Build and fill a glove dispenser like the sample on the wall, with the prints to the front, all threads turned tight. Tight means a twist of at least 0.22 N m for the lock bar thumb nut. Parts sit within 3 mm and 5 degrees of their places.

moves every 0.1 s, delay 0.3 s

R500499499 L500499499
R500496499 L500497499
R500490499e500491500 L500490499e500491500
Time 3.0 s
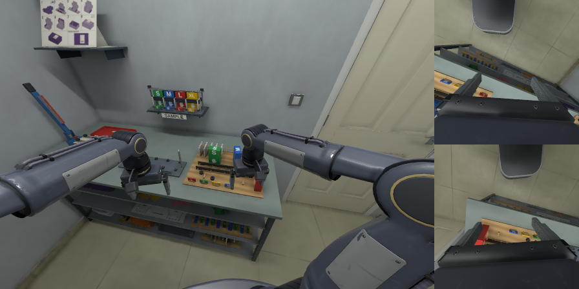C536 R530620341500600500401500485110e571542277 L441617329500600500401500485110e422541255 E491536

R500482499e500482500 L500481499e500482500
R500477499e500478500 L501477499e500478500
R500478499e500479500 L501478499e500479500
R500483499e500480501 L500483499e500480501
R500490499e500487502 L500490499e500487501
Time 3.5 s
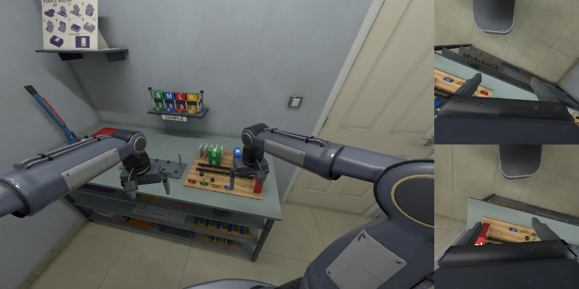C536 R530619341500600500401500485110e571541277 L441616329500600500401500485110e422541255 E491536

hold
hold
hold
hold
hold
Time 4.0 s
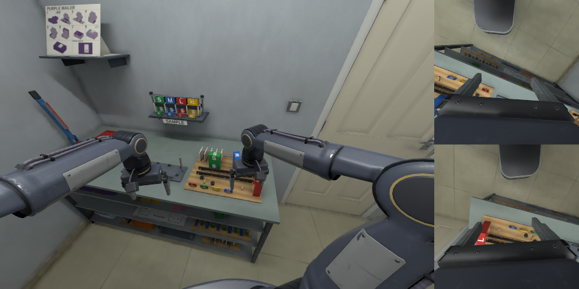C536 R530620341500600500401500485110e571542277 L441617329500600500401500485110e422541255 E491536

B503502504
B509508513
B517516525
B524524536
B530530546
B537537555
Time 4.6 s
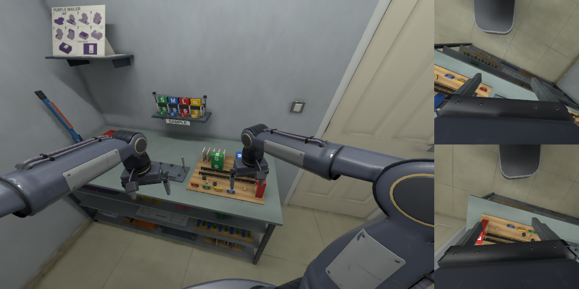C536 R530620342500600500401500485110e569542278 L441617329500600500401500485110e420541256 E491536

B541542562
B544545568
B546547572
B546548572
B545546569
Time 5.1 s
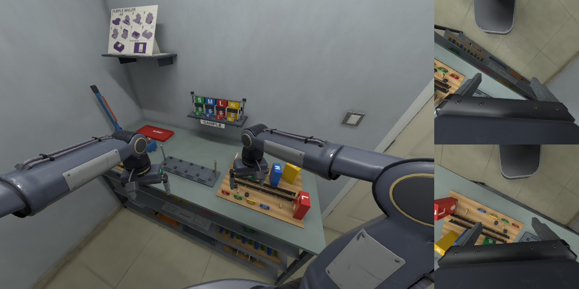C536 R530620342500600500401500485110e570542277 L441617329500600500401500485110e421541255 E491536

B543544566
B541542563
B536536555
B531530547
B524524537
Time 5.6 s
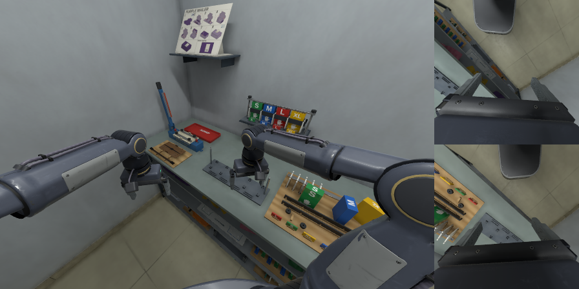C536 R531620341500600500401500485110e571541276 L441617329500600500401500485110e422541254 E491536

L502499498 B517517526
B510509514
hold
R503500499
hold
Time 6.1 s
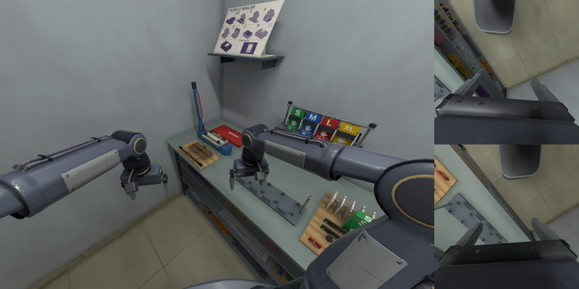C536 R531620341500600500401500485110e572541276 L442617328500600500401500485110e423541254 E491536

hold
hold
E494501
E473506
E442514
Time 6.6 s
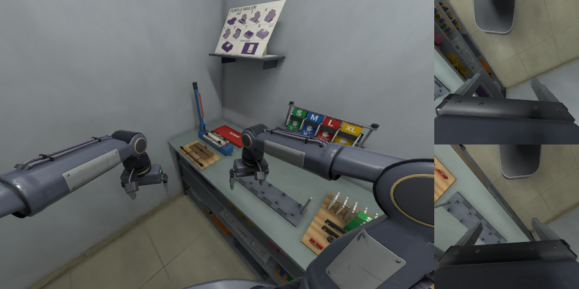C536 R530620341500600500401500485110e571542277 L441617329500600500401500485110e422541255 E491536

E409522
E382528
E368531
L501499499 E367531
E381527
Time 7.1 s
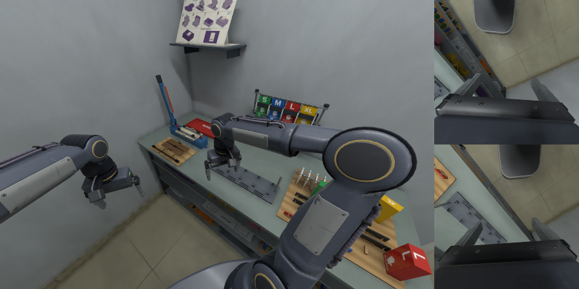C541 R491618346500600500411500453110e551540298 L411615304500600500411500453110e417539228 E472541

E409521
E446512
hold
hold
hold
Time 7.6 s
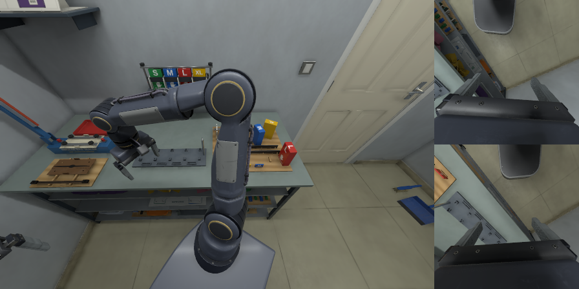C548 R428615322500600500452500412110e503537315 L384612243500600500452500412110e431536183 E438549

hold
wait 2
R505502502500502500500
R510506506500503500460
R517511511500506500460
R523516515500509501460
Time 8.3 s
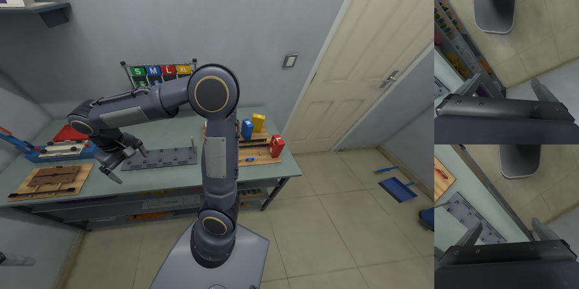C549 R425615320500600500455500411110e501537316 L384612240500600500455500411110e433536181 E437549

R529521520501512501500
R534524523501513500462
R535525524500513500500
R534526524500513500500
R534526524501514500500
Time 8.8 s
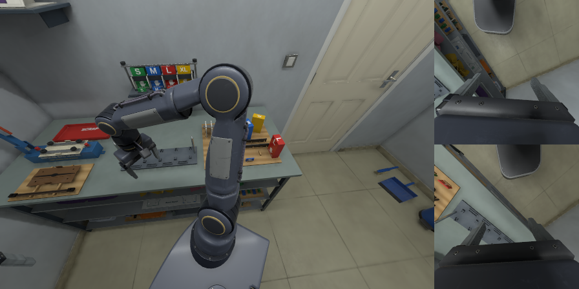C549 R437624328499600500441500419080e509536314 L384612240500600500455500411110e432536181 E437549

R534525524501514501500
R535525524501513501500
R535525524501513500500
R535525524501514500500
R534525523501513500500
